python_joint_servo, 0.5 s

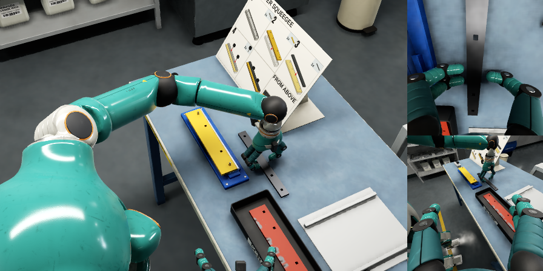R joints 30 32 -3 143 76 -82 80, 335 -46 242, 24 86 -45, 96 -26 2, 126, tips 0 -75 146, 12 74 147, -12 74 147. L joints 60 54 -47 75 -110 88 40, 537 327 8, -1 0 -100, 98 21 -1, 36, tips 0 27 130, 12 -26 130, -12 -26 131. Torso joints 472. Base. Camera 178 -422 1120, 14 62 -77, 98 -22 1
right.servo_j([0.519, 0.550, -0.053, 2.498, 1.333, -1.431, 1.396])
right.gripper.move(0.126)
right.move_thumb(0.000, -0.075, 0.146)
right.move_index(0.012, 0.074, 0.147)
right.move_middle(-0.012, 0.074, 0.147)
left.servo_j([1.046, 0.935, -0.815, 1.307, -1.918, 1.534, 0.699])
left.gripper.move(0.036)
left.move_thumb(0.000, 0.027, 0.130)
left.move_index(0.012, -0.026, 0.130)
left.move_middle(-0.012, -0.026, 0.131)
torso.move(0.472)
base.move(0.000, 0.000, 0.000)

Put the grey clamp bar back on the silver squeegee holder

left.servo_j([1.040, 0.929, -0.819, 1.297, -1.924, 1.522, 0.694])
left.move_thumb(0.000, 0.028, 0.129)
left.move_index(0.012, -0.026, 0.131)
left.move_middle(-0.012, -0.025, 0.131)
